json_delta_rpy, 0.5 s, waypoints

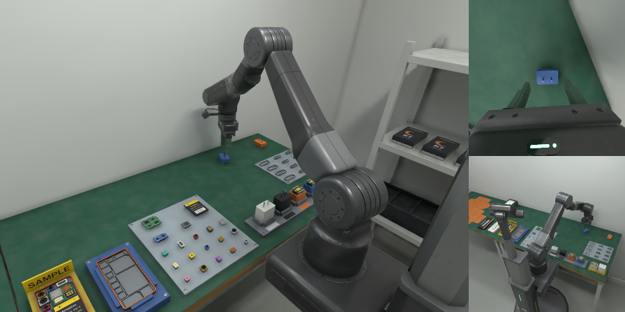R 676 -173 66, 0 0 -100, 89 -45 0, 68. Base. Camera -154 569 643, 63 -61 -48, -66 -74 6

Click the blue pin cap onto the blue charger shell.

{"arm": {"position": {"x": 1.0, "y": -0.1, "z": -37.1}, "rotation": {"roll": -0.2, "pitch": -0.4, "yaw": -2.8}}, "base": {"forward": 0.0, "left": 0.1, "turn_left": 0.0}}
